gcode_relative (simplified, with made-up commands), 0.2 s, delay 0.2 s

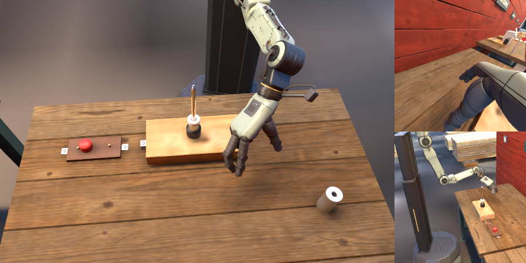R 678 119 160, 31 26 -92, 64 -77 0, 115, tips 19 -13 148, 31 122 150, 9 125 150, -13 49 79. Base. Camera 1113 31 905, -55 -9 -83, -17 98 1

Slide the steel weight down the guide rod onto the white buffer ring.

G91 G1 X3.9 Y52.1 Z-7.8 A0.4 B0.0 C6.6 S88.0
M100 (thumb) 0.1 7.8 0.1
M100 (index) -0.1 -5.1 -0.4
M100 (middle) -0.1 -7.1 0.0
